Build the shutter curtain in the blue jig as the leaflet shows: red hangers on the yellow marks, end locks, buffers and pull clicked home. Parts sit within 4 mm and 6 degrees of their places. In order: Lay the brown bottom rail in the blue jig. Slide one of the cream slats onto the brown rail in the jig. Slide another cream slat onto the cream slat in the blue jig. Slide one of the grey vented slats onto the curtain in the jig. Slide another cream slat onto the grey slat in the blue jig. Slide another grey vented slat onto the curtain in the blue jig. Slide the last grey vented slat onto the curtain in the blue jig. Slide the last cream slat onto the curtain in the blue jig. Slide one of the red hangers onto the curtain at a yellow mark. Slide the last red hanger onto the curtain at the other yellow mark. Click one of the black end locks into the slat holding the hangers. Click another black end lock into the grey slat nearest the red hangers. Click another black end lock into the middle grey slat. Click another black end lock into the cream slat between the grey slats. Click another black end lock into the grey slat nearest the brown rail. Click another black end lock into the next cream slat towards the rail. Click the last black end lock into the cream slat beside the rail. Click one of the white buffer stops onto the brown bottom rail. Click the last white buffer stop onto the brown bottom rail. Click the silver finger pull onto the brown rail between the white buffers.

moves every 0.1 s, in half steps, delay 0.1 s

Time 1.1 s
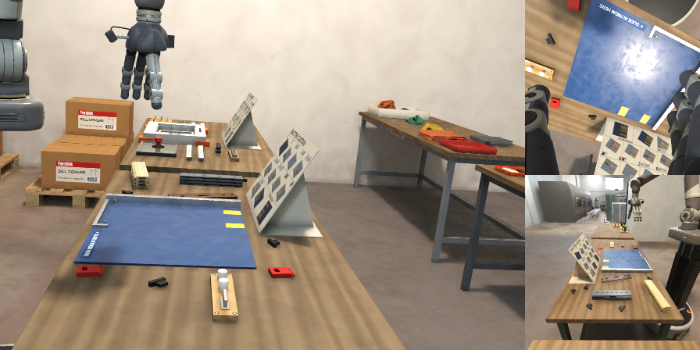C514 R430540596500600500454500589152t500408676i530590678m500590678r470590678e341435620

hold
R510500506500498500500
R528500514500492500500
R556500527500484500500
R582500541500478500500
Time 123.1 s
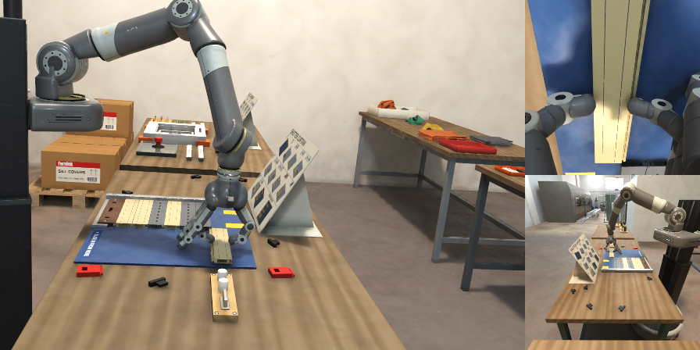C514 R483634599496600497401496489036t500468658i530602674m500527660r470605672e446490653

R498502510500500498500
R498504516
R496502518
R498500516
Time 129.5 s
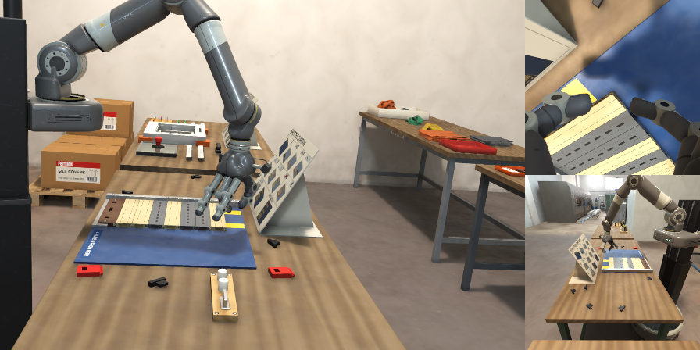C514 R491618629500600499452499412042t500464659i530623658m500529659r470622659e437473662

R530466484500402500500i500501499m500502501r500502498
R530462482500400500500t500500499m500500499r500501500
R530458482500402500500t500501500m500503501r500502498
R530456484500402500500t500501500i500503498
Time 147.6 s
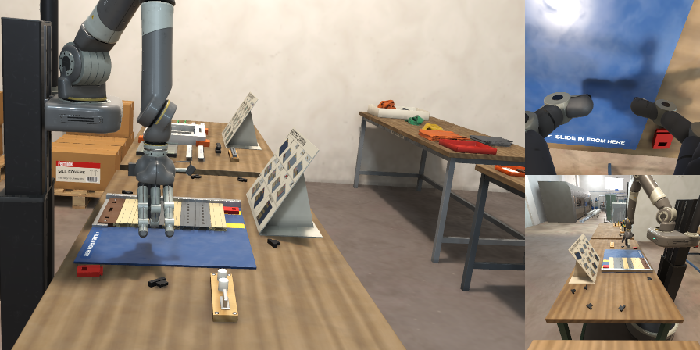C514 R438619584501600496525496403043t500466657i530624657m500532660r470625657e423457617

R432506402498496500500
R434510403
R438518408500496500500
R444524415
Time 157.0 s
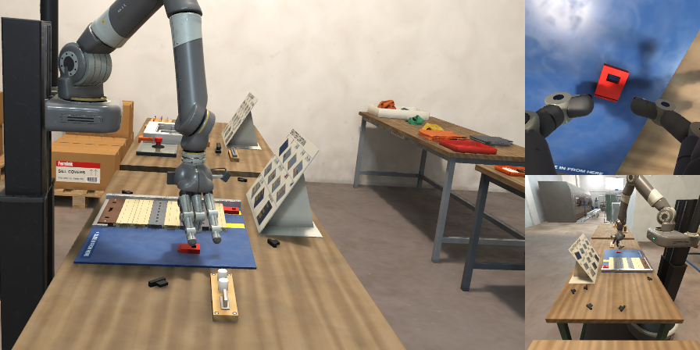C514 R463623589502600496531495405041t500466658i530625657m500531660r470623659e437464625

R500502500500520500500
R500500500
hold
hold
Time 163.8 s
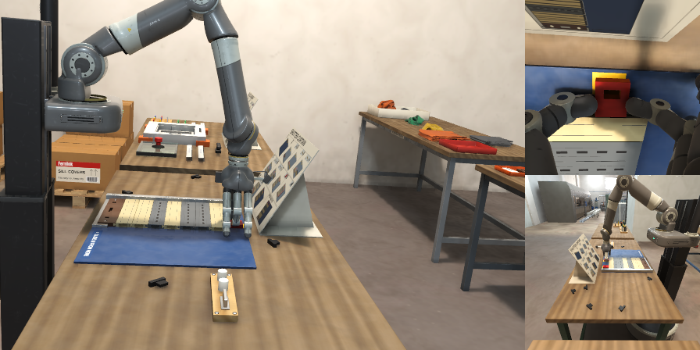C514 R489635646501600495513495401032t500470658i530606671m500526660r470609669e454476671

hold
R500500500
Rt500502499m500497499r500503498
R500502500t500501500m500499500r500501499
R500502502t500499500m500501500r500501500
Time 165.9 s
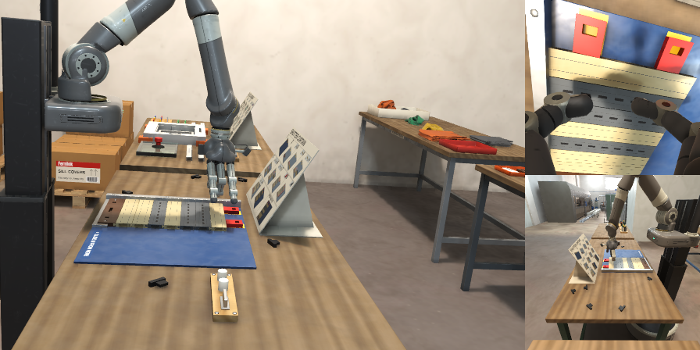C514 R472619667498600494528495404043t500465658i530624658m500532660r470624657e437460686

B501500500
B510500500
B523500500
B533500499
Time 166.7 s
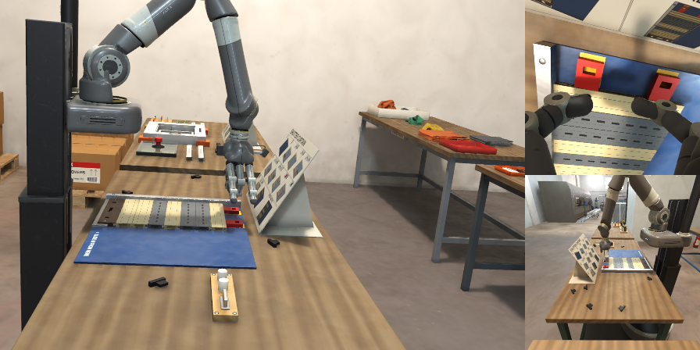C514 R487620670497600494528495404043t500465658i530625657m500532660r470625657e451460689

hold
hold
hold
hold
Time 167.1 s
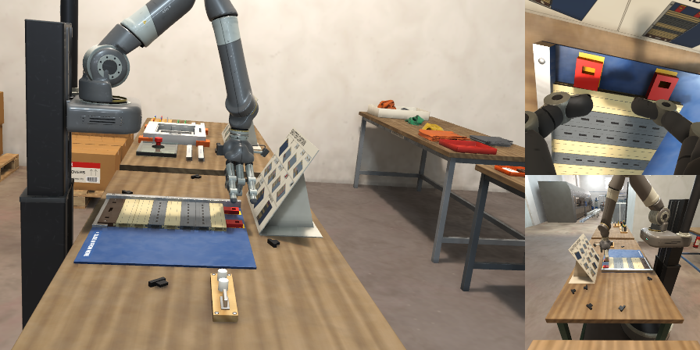C514 R487619670498600495528495404043t500465658i530625657m500532660r470625657e451460689

hold
hold
R492496518
R483490539500502500500
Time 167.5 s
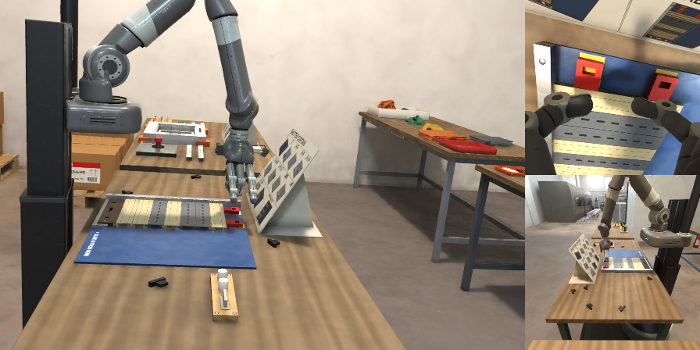C514 R487619670498600495528495404043t500465658i530625657m500532660r470625657e451460689

R471482567500504500500
R463480590499504502500
R460478605
R462478611
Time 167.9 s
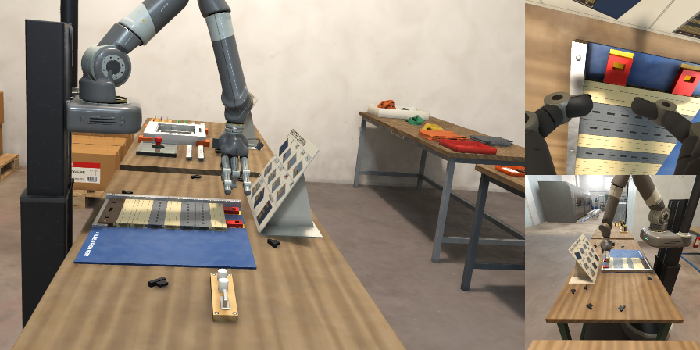C514 R481616684497600494526495404043t500465658i530625657m500532660r470625657e443457699

R466480612500496502500
R473484614501490504500
R480486616499484504500
R484486617499480502500
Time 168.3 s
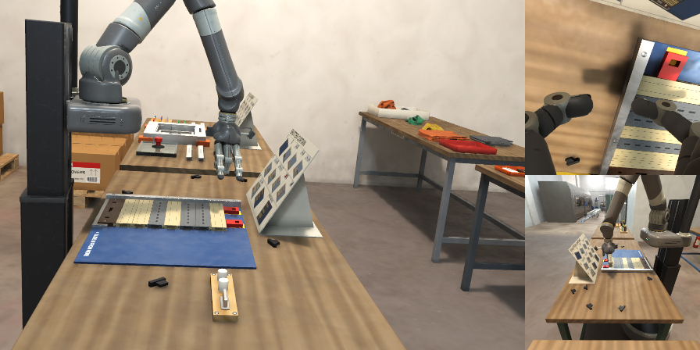C514 R473611710496600494529495404043t500465658i530625657m500532660r470625657e429456712

R490486618500478502500
R497486618501476504500
R507486618499474504500
R513488618499474502500
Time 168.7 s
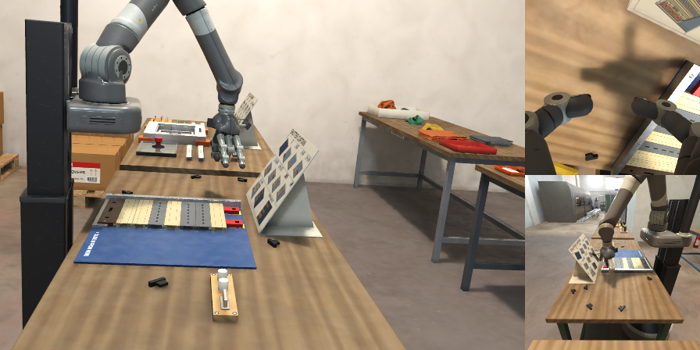C514 R471608736495600492545495411043t500465658i530625657m500532660r470625657e420459723

R521492616499478502500
R531496614500480502500
R544500609500484502500
R556506599500488502500
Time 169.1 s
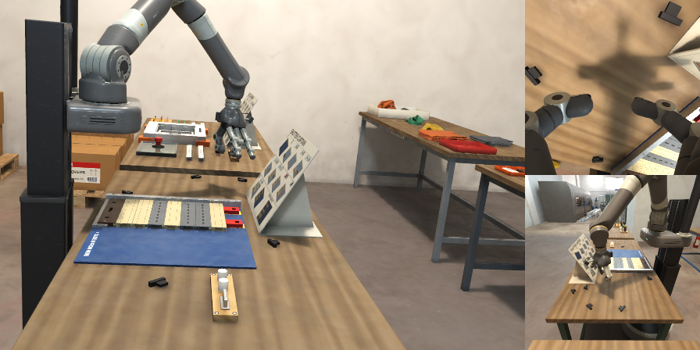C514 R476606763495599490560495420043t500465658i530625657m500532660r470625657e419468732

R568516580500492502500
R580524556500494502500
R594534522500496502500
R603540493502496501500
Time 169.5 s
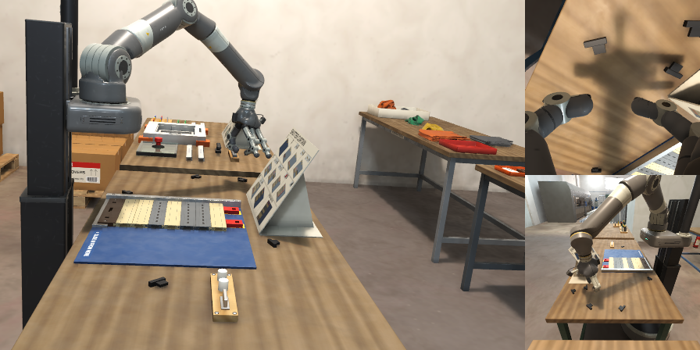C514 R490609781494599487566495425043t500465658i530625657m500532660r470625657e429486740

R605542467
R603542451502500500500
R595542443
R586538441502498500500
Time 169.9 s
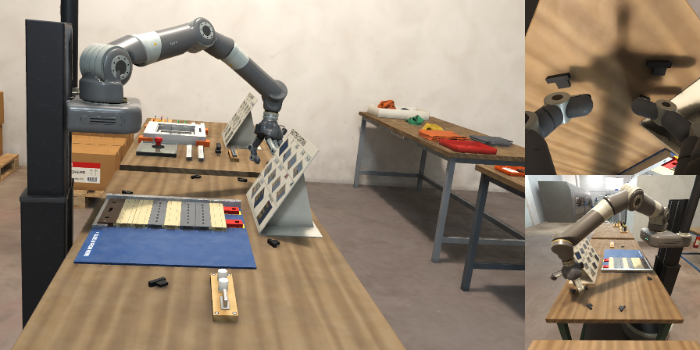C514 R513618776493599487568495427043t500465658i530625657m500532660r470625657e445503737

R566528450
R541518467
R519508485
R507502496500500498500
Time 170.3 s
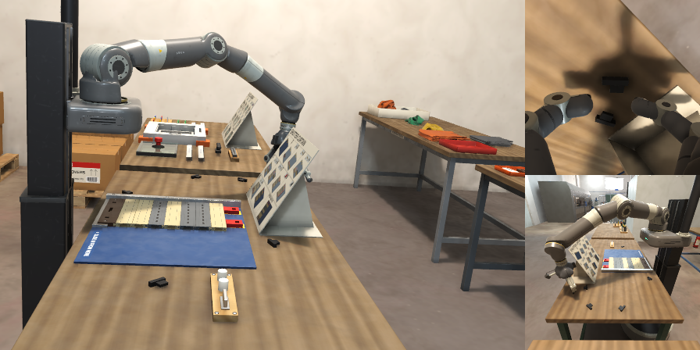C514 R527625766492599488568496427043t500465658i530625657m500532660r470625657e455513730

hold
hold
R498514499
R498528499500502500500
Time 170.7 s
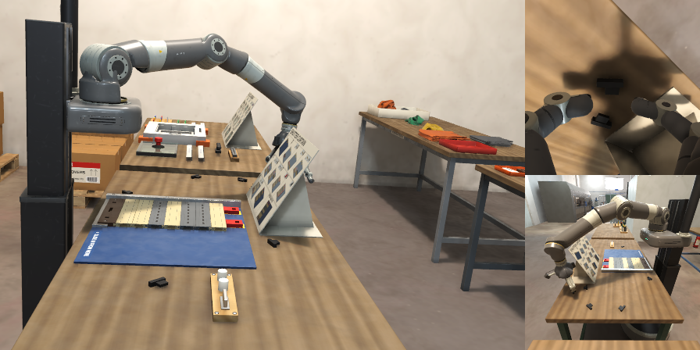C514 R528625765493599487568495427043t500465658i530625657m500532660r470625657e456513730

R498540499
R500544500
R500534500
R500522498
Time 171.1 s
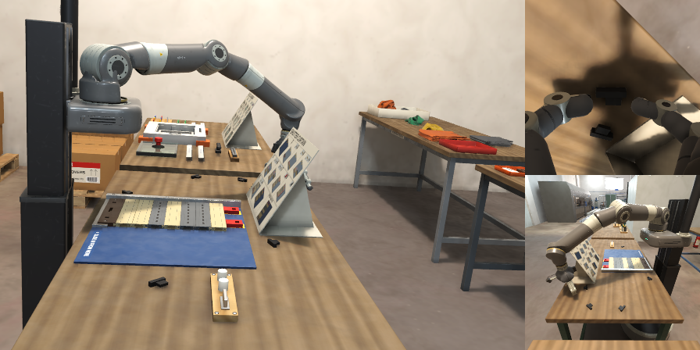C514 R528633765493599487568495427043t500465658i530625657m500532660r470625657e457520730

R500510500
R500504500
hold
hold
Rt500506500m500496500
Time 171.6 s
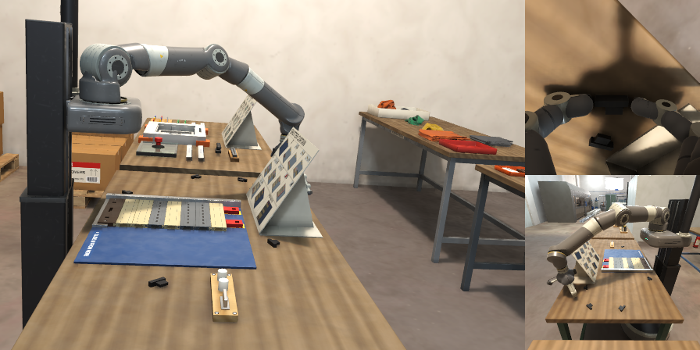C514 R528636765493599487568495427043t500465658i530625657m500532660r470625657e457522730

Rt500512500m500488500
Rt500503499i500497502m500498499r500498502
Rt500499500i500499500m500499500r500500501
Rt500499499i500498502m500497498r500497502
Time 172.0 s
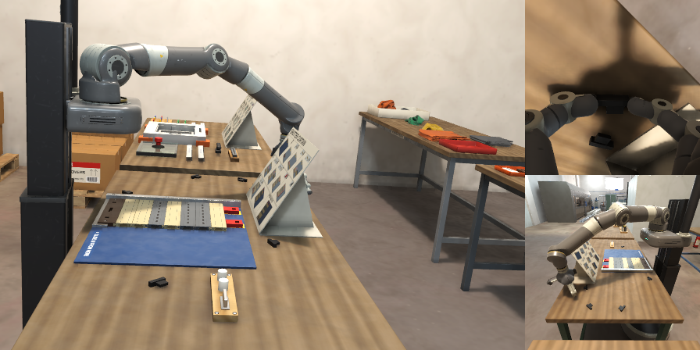C514 R528636765493599487568495427034t500471658i530623658m500528660r470624657e457522730

Ri500497503r500495504
Rt500501500i500495504
Ri500494505m500498500
Ri500494505r500503498
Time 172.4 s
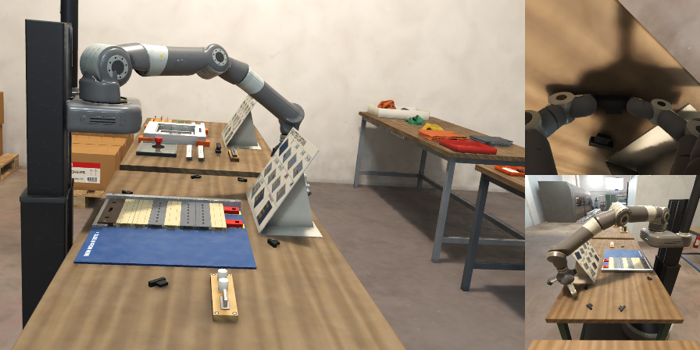C514 R528636765493599487568495427034t500470658i530619662m500527659r470615665e457522730

Ri500495504
hold
Ri500499501
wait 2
R500498500i500502498r500501499
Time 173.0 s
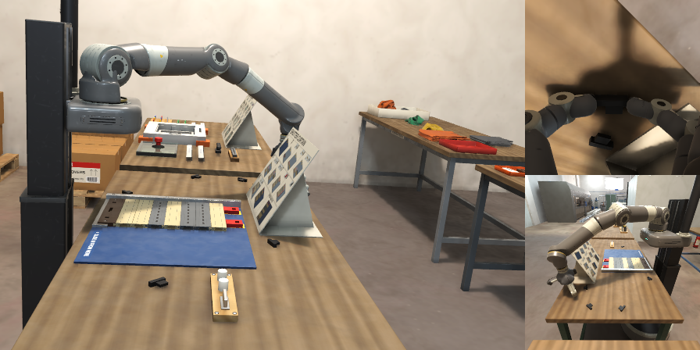C514 R528636765493599487568495427034t500470658i530615666m500527660r470617664e457522730

R500486500
R496474501t500502499i500501499m500498499
R483466506500496500500i500498501
R463466516500490500500i500497502
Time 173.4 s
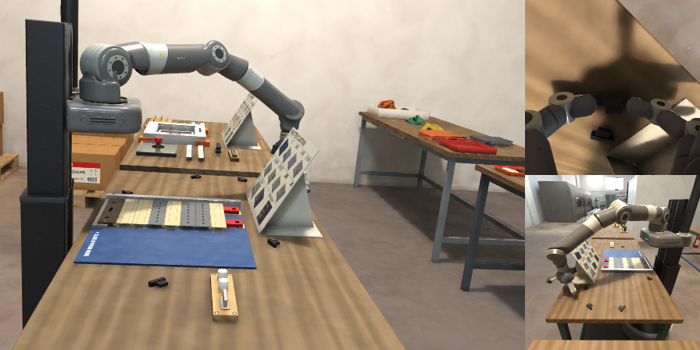C514 R527633765493599487568496427033t500470658i530616664m500526660r470615665e456519730

R435464529498484500500
R413464538498482500500m500497499
R401460539500482500500
R395458533500486500500
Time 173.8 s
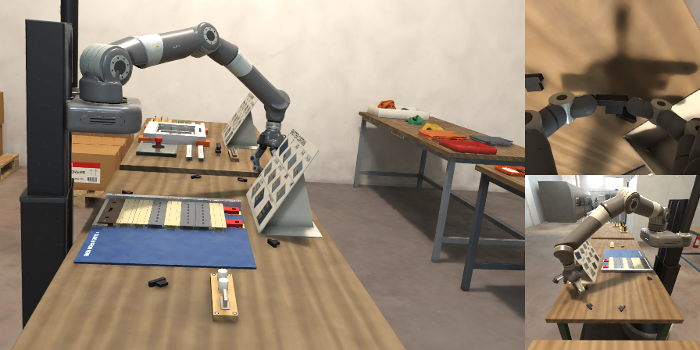C514 R511625772495599487576495436033t500470658i530613666m500527660r470615665e447505735

R394456522498496500500
R396458512498506500500
R409460490499520502500
R421464466499534502500
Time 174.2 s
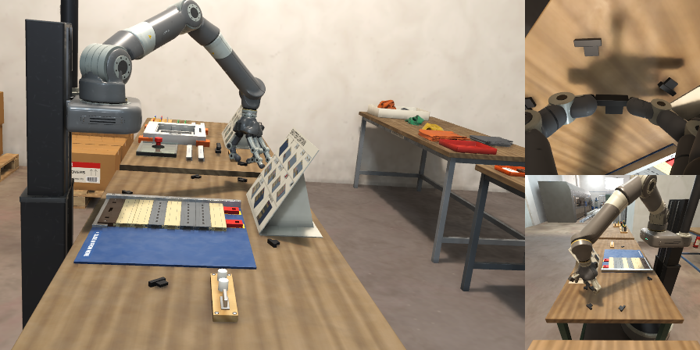C514 R488615776495599487576495436033t500470658i530613666m500527660r470615665e431487739

R439472437499550502500
R453478413499560502500
R467486395499562502500
R477492384498560500500
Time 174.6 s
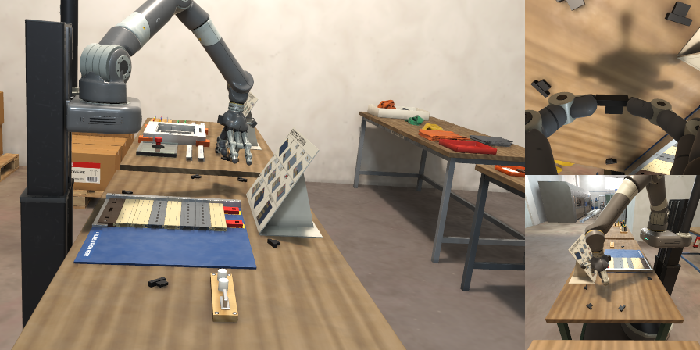C514 R475609761490599490546496411033t500470658i530613666m500527660r470615665e422472734

R484496380498554500500
R489500381500548502500
R492502378500544502500
R494504378498542500500
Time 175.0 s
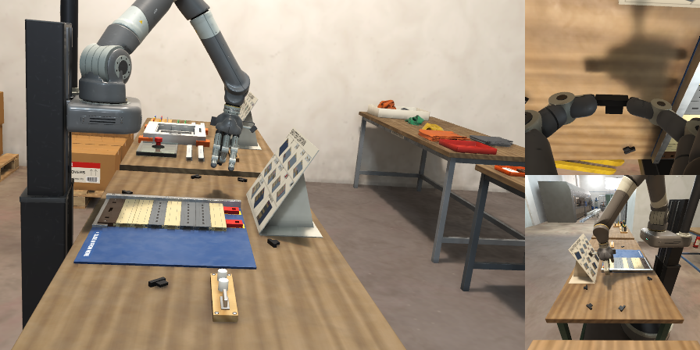C514 R471609734487599495506496400033t500470658i530613666m500527660r470615665e422462725

R494506380498542500500
R497506381498544500500
R501506380498544500500e534494463
R501508380499544502500e540498461
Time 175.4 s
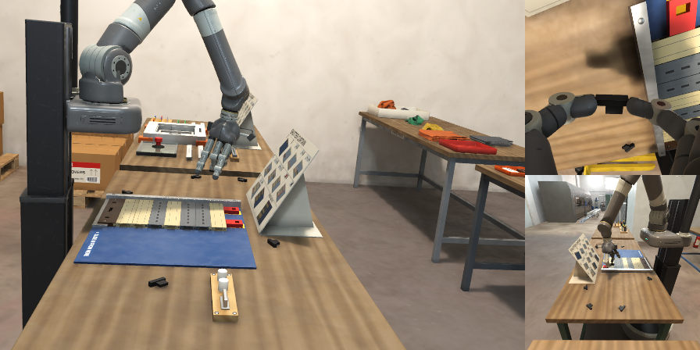C514 R470610707486599500472496404033t500470658i530613666m500527660r470615665e428457715

R501510380498546500500e547500455
R503512382500548500500e551504450
R507516381500546500500
R511520382498546500500
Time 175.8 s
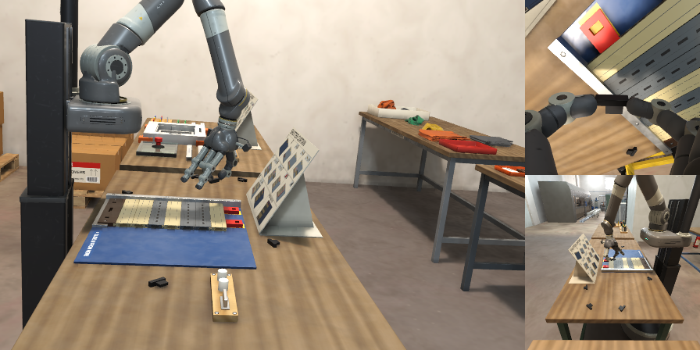C514 R471613681486599505440496420033t500470658i530613666m500527660r470615665e439457704

R512522384498546500500
R514524383500546500500
R518528384500544500500
R521530385498542500500
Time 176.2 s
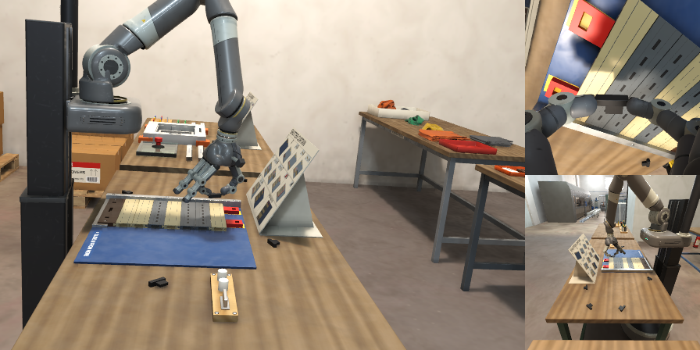C514 R474618654488599510415495447033t500470658i530613666m500527660r470615665e453463691

R522532389498542499500
R523534393500542498500
R520530406500536498500
R517528428498526499500
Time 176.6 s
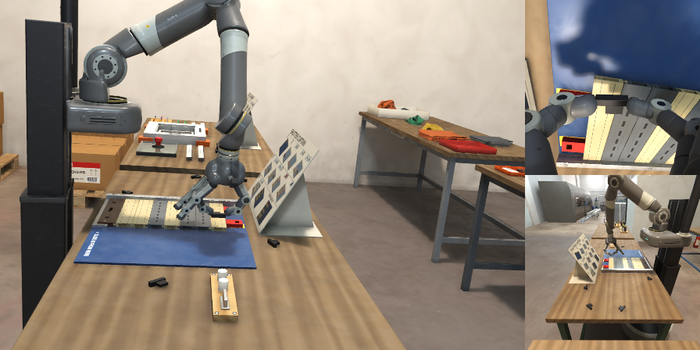C514 R479626630492599513403495477033t500470658i530613666m500527660r470615665e467474675

R509532461498516499500
R503536489500508500500
R501530506
R499520513
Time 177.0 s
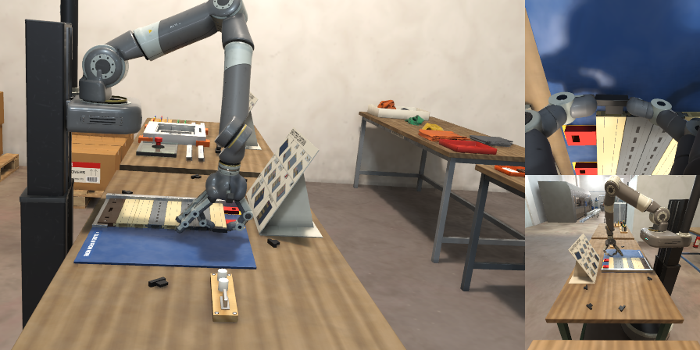C514 R481633622493599514401494488033t500470658i530613666m500527660r470615665e473482667

R499508511498500499500
hold
hold
R500502500
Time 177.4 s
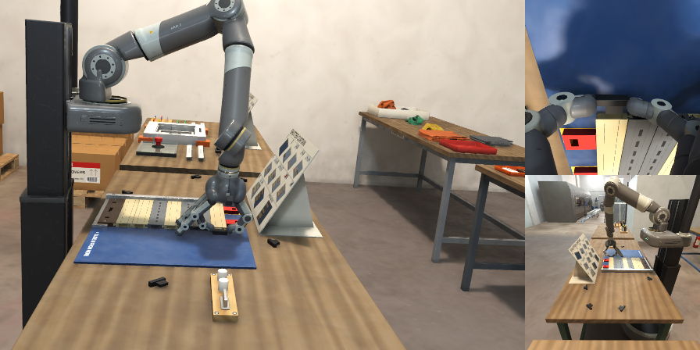C514 R481635624493599513401495488033t500470658i530613666m500527660r470615665e473484668

hold
R500502506
R499502511
R497502513
R497502511
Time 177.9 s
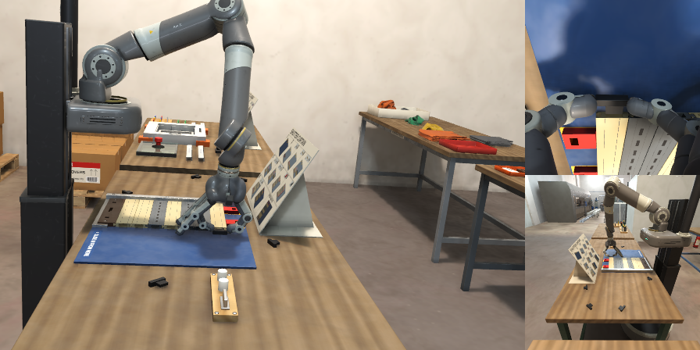C514 R480635625493599513401495488033t500470658i530613666m500527660r470615665e473484669

R499502511
R500502510
hold
hold
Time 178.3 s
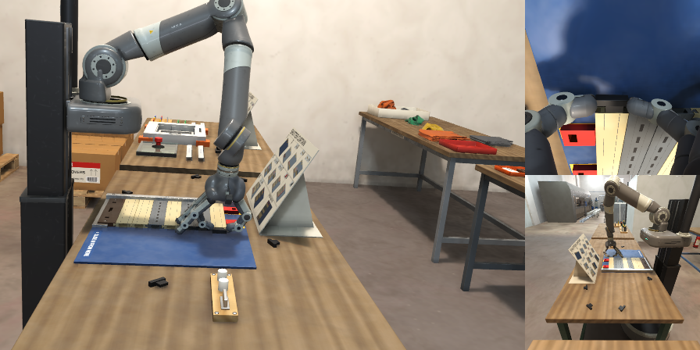C514 R480635627493599513401495488034t500470657i530613666m500527660r470615665e473483670

hold
R499502502t500501500m500498499r500502499
R499502504t500500501m500499500r500501500
Rt500498500m500502500
R502500500t500497500m500503500
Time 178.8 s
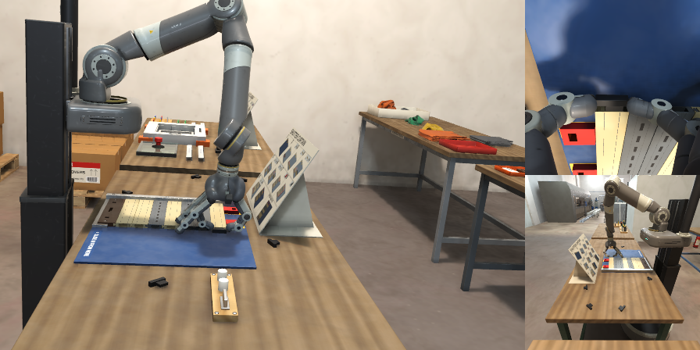C514 R480635628493599513401495488034t500470658i530613666m500527660r470616665e473483671

R502500485t500496500m500504500r500499501
R501498473i500501499m500504500r500501499
R495498479500510502500i500506495r500505496
R485498489500520506500i500509493r500508494
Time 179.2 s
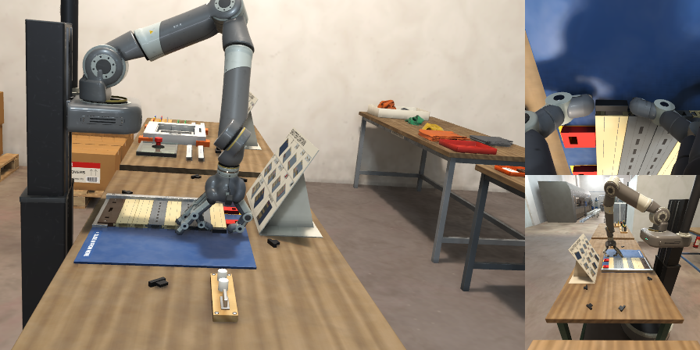C514 R480635625493599513401495488041t500467658i530613666m500531660r470615665e473484669

R470500503501534512500i500509493r500507494
R461502510501544514500r500505496
R468502510501538512500i500503497r500504496
R479500514502524508500r500503497
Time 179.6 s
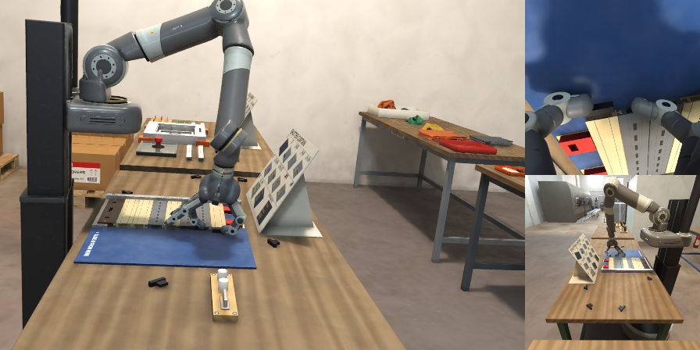C514 R474635625489598516402487512043t500466658i530623659m500532660r470621660e474486670

R487500516501512504500
R494500518i500501499
R499500519
R498500517
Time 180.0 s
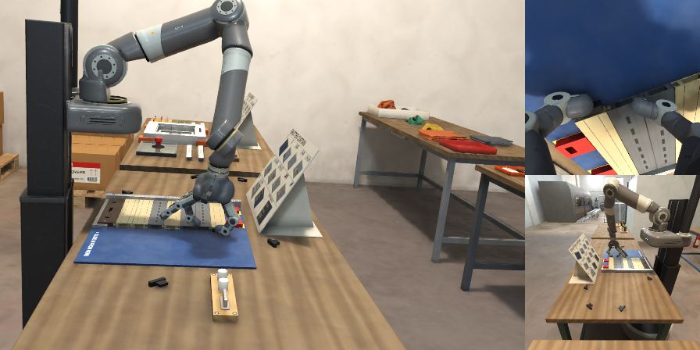C514 R471635628488598518404484524043t500466658i530624657m500532660r470624657e474486673

hold
hold
Rt500502500
Rt500503500
R501500510
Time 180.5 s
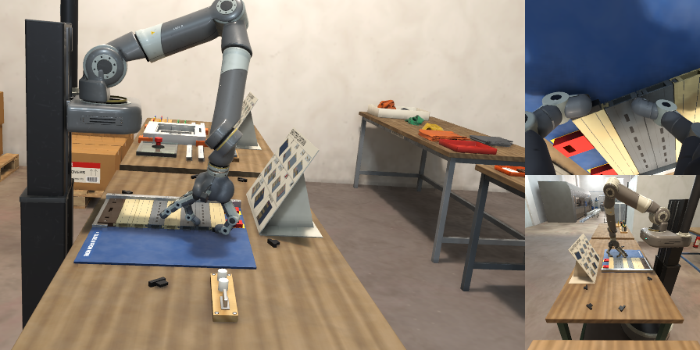C514 R471634629488598517405484525045t500464658i530624657m500532660r470624657e474486674

R502494501
R502484493t500504499
R502468493500496500500
R503456503500494500500t500501500
